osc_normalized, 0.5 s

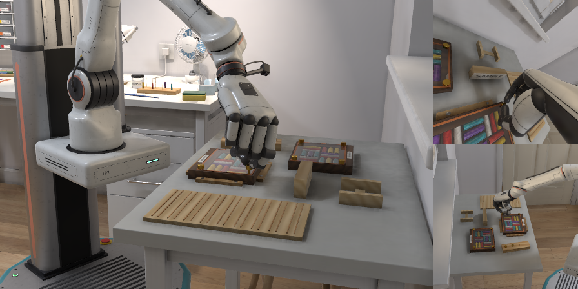R 654 -2 36, -4 -13 -99, 96 -27 0, 0, tips 24 51 155, 26 78 157, 9 62 94, -14 59 83, -31 58 76. Base. Camera 1339 -787 377, -68 68 -27, 71 71 1

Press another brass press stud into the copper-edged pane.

[-0.002, -0.002, -0.082, 0.000, 0.000, 0.000, 1.00, 0.002, 0.032, -0.008, 0.002, -0.027, -0.013, 0.000, 0.010, -0.025, 0.000, 0.013, -0.027, -0.006, 0.007, -0.018, 0.000, 0.000, 0.000]
